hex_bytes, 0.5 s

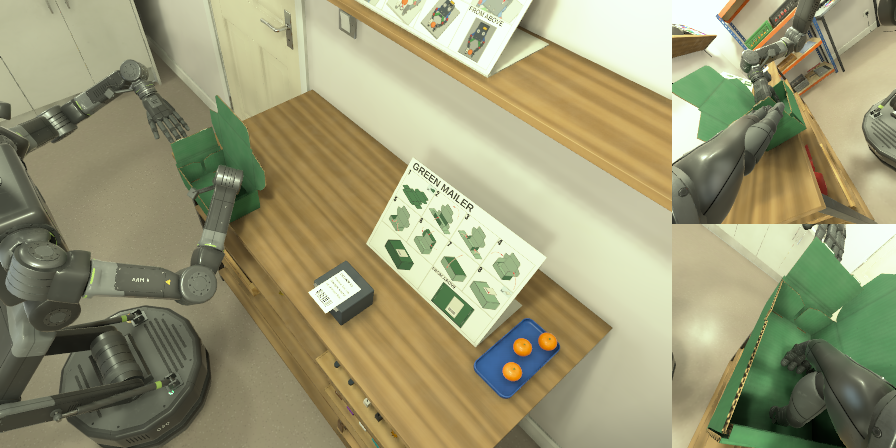R -353 1095 984, 1 100 2, -43 -1 90, 62, tips 9 8 123, 21 85 125, 4 85 125, -12 87 122, -27 88 109. L -568 1009 1195, 12 98 -15, -64 20 74, 29, tips 55 -104 75, 27 -143 97, 5 -153 101, -18 -145 98, -40 -123 85. Base. Camera 1932, 0 78 63, 100 0 0

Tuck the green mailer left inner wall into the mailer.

8008008008008008005C58008008008008008008008008008008008008008008006C354285B72F8198C8AF28008008008008008007EF806812800800800800800800800800800
